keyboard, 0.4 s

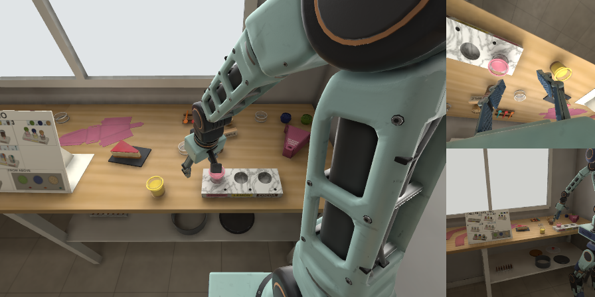R -77 540 416, -19 95 24, -79 0 -61, 84. Base. Camera 1534, 0 74 67, 100 0 0

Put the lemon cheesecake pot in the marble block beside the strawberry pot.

> a89 f1 s25 q3
